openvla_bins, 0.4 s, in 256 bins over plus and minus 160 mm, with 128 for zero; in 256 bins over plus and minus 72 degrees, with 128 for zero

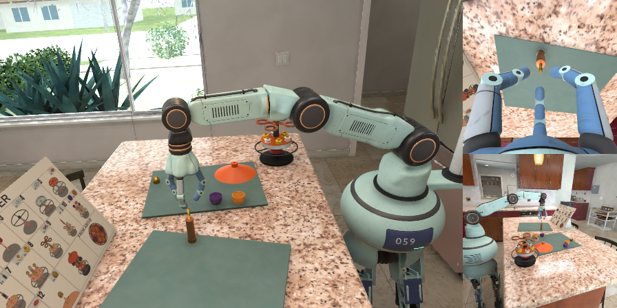R -128 127 971, 5 91 42, 83 20 -53, 38, tips 0 -27 146, 23 14 146, -23 13 146. Base. Camera 1590, -6 -91 -42

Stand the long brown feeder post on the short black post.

130 150 139 129 128 127 69 128 128 128 128 128 128 128 128 128 128 128 128
